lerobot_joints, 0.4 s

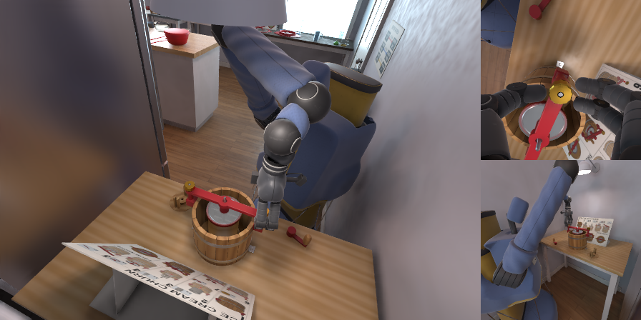R joints 145 -6 -99 92 -70 53 139, 515 303 215, 0 0 -100, 57 82 0, 37, tips 0 -31 159, 15 28 160, -15 29 160. Torso joints 320. Base. Camera 810 577 738, -44 -62 -65, -85 52 8
{"j1.pos": 144.8, "j2.pos": -6.5, "j3.pos": -99.0, "j4.pos": 91.9, "j5.pos": -70.0, "j6.pos": 53.3, "j7.pos": 138.6, "grip.pos": 24, "thumb_x.pos": 0.0, "thumb_y.pos": -31.1, "thumb_z.pos": 158.8, "index_x.pos": 15.2, "index_y.pos": 28.3, "index_z.pos": 159.8, "middle_x.pos": -15.2, "middle_y.pos": 28.8, "middle_z.pos": 160.0, "t1.pos": 320.2, "forward.pos": 0.0, "left.pos": 0.0, "turn_left.pos": 0.0}

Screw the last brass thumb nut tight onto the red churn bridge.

{"j1.pos": 150.3, "j2.pos": -6.9, "j3.pos": -105.5, "j4.pos": 93.7, "j5.pos": -58.3, "j6.pos": 57.2, "j7.pos": 97.1, "grip.pos": 25, "thumb_x.pos": 0.0, "thumb_y.pos": -31.2, "thumb_z.pos": 158.2, "index_x.pos": 15.2, "index_y.pos": 28.3, "index_z.pos": 159.3, "middle_x.pos": -15.2, "middle_y.pos": 29.1, "middle_z.pos": 160.5, "t1.pos": 320.1, "forward.pos": -0.1, "left.pos": -0.1, "turn_left.pos": 0.0}
